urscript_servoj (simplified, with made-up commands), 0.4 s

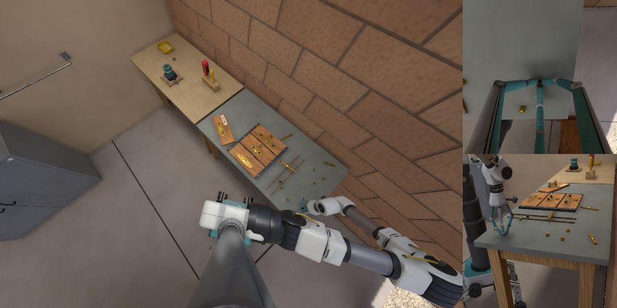R joints 31 108 -84 123 -108 40 1, 162 -459 15, 0 0 -100, -91 -41 0, 8, tips 0 -11 199, 9 6 199, -9 6 199. Torso joints 464. Base. Camera 29 -1 1124, 35 8 -93, 21 -98 -1
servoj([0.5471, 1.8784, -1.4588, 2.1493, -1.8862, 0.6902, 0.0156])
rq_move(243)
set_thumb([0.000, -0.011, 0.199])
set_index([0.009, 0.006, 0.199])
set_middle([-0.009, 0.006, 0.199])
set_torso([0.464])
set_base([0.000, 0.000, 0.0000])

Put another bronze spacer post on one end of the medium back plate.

servoj([0.6094, 1.7616, -1.3229, 2.2734, -1.9503, 0.9405, 0.2368])
rq_move(255)
set_thumb([0.000, -0.002, 0.196])
set_index([-0.002, -0.002, 0.194])
set_middle([0.002, -0.002, 0.194])
